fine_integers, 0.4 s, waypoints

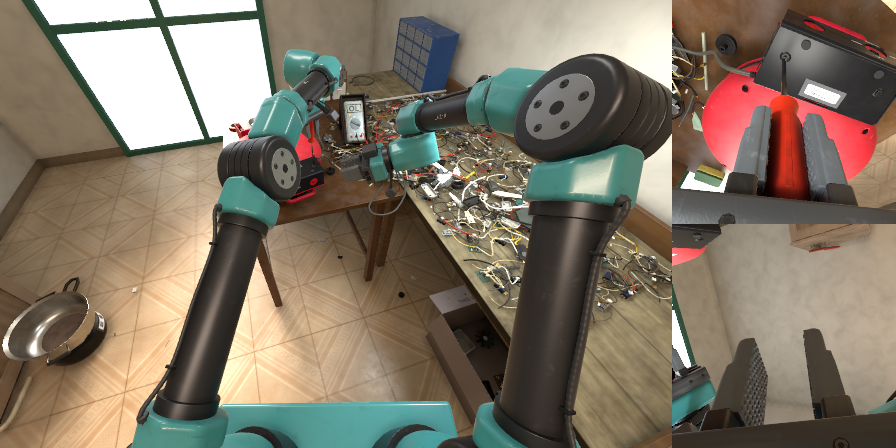R 642 -36 281, 8 92 -38, -100 9 0, 29. L 846 72 281, 14 -3 -99, -62 78 -11, 21. Camera 47 -1 739, 66 -1 -75, -1 -100 0
64174,-3631,28065,-14105,15463,9426,2950,84612,7247,28056,-9965,28471,-1128,2106

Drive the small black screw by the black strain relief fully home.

64237,-3619,28023,-14103,15469,9430,2950,84834,7362,26256,-1073,30137,-444,15
